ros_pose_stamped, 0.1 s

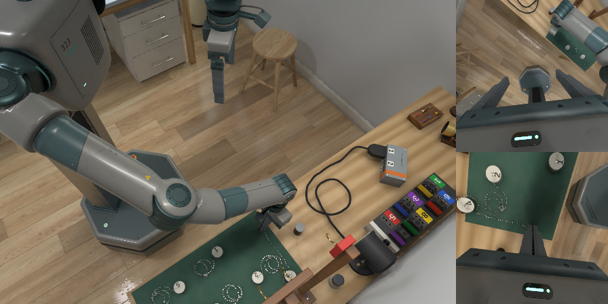R 690 -225 757, -11 -13 -99, -77 64 0, 2. L 522 -24 1250, 0 0 -100, 0 -100 0, 128. Camera 642 -597 1849, -10 51 -86, 98 19 -1
right_pose: {position: {x: 0.6905, y: -0.2248, z: 0.7573}, orientation: {x: 0.421, y: -0.903, z: 0.035, w: 0.075}}
right_gripper: {position: 0.0018}
left_pose: {position: {x: 0.5217, y: -0.0244, z: 1.2500}, orientation: {x: -1.000, y: 0.000, z: 0.000, w: 0.001}}
left_gripper: {position: 0.1280}

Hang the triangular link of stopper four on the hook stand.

right_pose: {position: {x: 0.6996, y: -0.2137, z: 0.7438}, orientation: {x: 0.421, y: -0.904, z: 0.030, w: 0.065}}
right_gripper: {position: 0.0032}
left_pose: {position: {x: 0.5217, y: -0.0243, z: 1.2500}, orientation: {x: -1.000, y: 0.000, z: 0.000, w: 0.000}}
